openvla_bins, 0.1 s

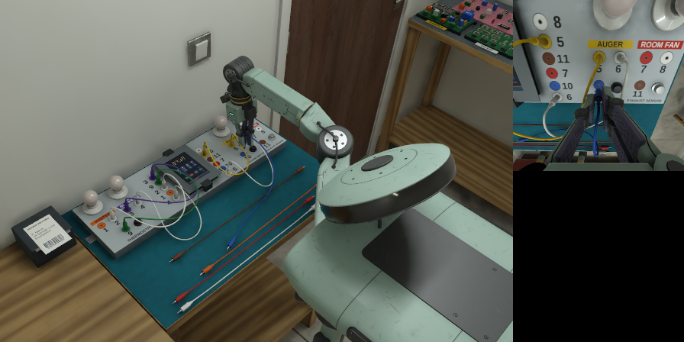R -38 -95 1747, 5 78 63, 70 -47 53, 11. Base. Camera 2112, 5 -71 -70

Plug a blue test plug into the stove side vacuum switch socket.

128 130 130 128 128 128 12 128 128 128
